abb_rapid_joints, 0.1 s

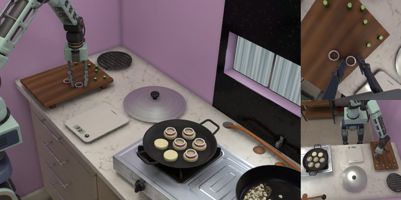R joints -14 46 18 97 -20 40 -17, 496 234 71, 0 0 -100, 85 -52 0, 43. Torso joints 444. Base. Camera -231 -1235 1101, 50 65 -57, 80 -60 2
MoveAbsJ [-13.5,45.7,17.8,97.2,-19.6,40.1,-17.2], vmax, fine, tool0;
g_MoveTo 42.8;
Set_torso [444.3];
Set_base [0.0,0.0,0.0];

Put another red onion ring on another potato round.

g_MoveTo 38.6;
Set_base [-0.1,0.1,0.0];
